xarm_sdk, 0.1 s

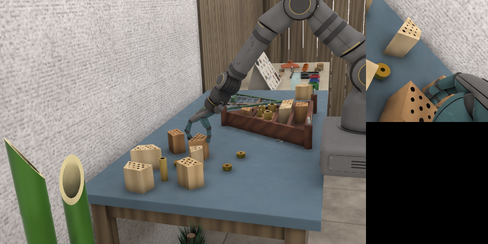R 561 4 64, 0 0 -100, 100 -5 0, 45, tips 12 9 104, 20 66 105, 5 67 105. Base. Camera 159 1156 491, 35 -89 -28, -94 -35 -8
arm.set_servo_cartesian([561.3, 4.0, 64.3, 180.0, -0.3, 87.3])
arm.set_gripper_position(473)
arm.move_thumb(12.4, 9.0, 104.5)
arm.move_index(20.4, 65.9, 105.4)
arm.move_middle(5.2, 67.0, 105.1)
base.move(0.0, 0.0, 0.0)

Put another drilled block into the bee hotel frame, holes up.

arm.set_servo_cartesian([561.0, 3.6, 64.6, 180.0, -0.3, 87.0])
arm.set_gripper_position(284)
arm.move_thumb(14.4, 31.0, 100.5)
arm.move_index(19.3, 55.9, 103.5)
arm.move_middle(5.2, 57.1, 102.2)
base.move(0.0, -0.1, 0.0)
